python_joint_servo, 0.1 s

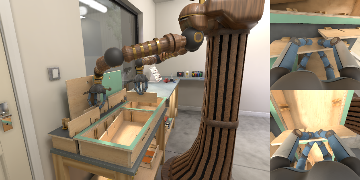R joints 39 75 -100 123 75 -89 -45, 503 -72 125, -6 1 -100, -65 76 5, 8, tips 0 -14 175, 12 -4 175, 0 13 175, -12 3 175. L joints 35 80 -102 81 71 -88 7, 768 257 82, 0 25 -97, -74 65 17, 33, tips 0 26 179, 26 0 178, 0 -26 179, -26 0 178. Torso joints 399. Base. Camera 70 1174 452, 36 -91 -22, -93 -36 -3
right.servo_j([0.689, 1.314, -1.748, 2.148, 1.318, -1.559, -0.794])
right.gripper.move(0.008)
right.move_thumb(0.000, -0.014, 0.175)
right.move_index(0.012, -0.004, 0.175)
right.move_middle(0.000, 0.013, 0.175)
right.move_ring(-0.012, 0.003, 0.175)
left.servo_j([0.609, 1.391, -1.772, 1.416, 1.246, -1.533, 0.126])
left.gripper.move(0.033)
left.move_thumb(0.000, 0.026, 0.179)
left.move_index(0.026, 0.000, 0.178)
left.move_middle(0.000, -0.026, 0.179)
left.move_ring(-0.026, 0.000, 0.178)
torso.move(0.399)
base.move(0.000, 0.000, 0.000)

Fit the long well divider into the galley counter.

right.servo_j([0.690, 1.315, -1.747, 2.150, 1.318, -1.559, -0.793])
right.gripper.move(0.000)
right.move_thumb(-0.008, 0.011, 0.157)
right.move_index(-0.025, 0.020, 0.142)
right.move_middle(0.016, -0.029, 0.134)
right.move_ring(0.023, -0.020, 0.143)
left.servo_j([0.612, 1.417, -1.770, 1.432, 1.270, -1.541, 0.132])
left.move_index(0.027, 0.000, 0.179)
